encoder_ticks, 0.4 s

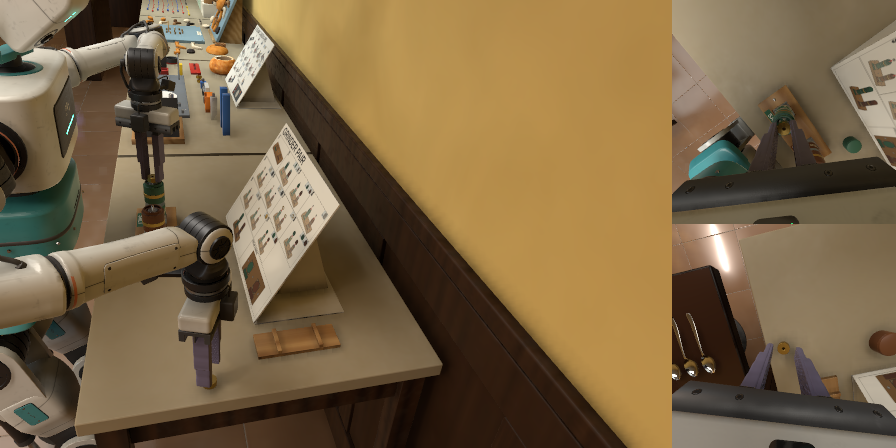R joints 104 84 -112 117 -92 83 -126, 362 -402 43, 0 0 -100, 36 93 0, 40. L joints 101 40 -84 135 -75 93 -22, 284 126 147, 0 0 -100, 89 -46 0, 23. Torso joints 361. Base. Camera 320 -1003 693, 31 80 -51, 95 -30 11
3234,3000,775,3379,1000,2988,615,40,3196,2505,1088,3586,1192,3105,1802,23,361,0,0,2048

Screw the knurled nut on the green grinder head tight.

3234,3000,775,3379,1000,2988,615,40,3153,2503,1130,3588,1181,3137,1248,17,362,0,0,2048
